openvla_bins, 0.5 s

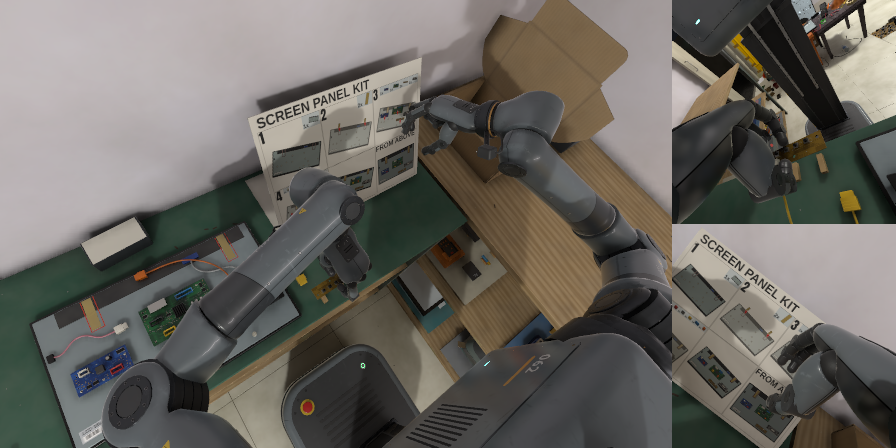R 175 -182 711, -37 33 87, -61 -79 4, 42, tips 16 18 124, 26 76 124, 6 76 125, -13 41 66. L 4 115 682, -15 45 88, -73 -65 21, 9, tips 17 -28 108, 25 -61 110, 6 -44 65, -13 -41 57. Base. Camera 733, 18 -42 -89

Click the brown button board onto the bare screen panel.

128 128 128 128 128 128 110 128 128 128 128 128 128 128 128 128 128 128 128 131 96 46 127 126 125 0 128 128 128 128 128 128 128 127 127 128 128 128 128 128 128
